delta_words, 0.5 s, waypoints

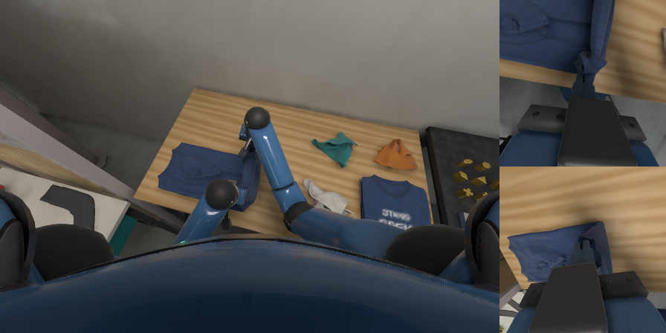R 6 666 448, -7 96 27, 96 14 -23, 4. L -54 665 229, 8 94 33, 97 0 -24, 3. Base. Head 0 63. Camera 1653, 0 89 45, 100 0 0

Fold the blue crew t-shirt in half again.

R right 0 close 1 L right 0 open 2 B534616500
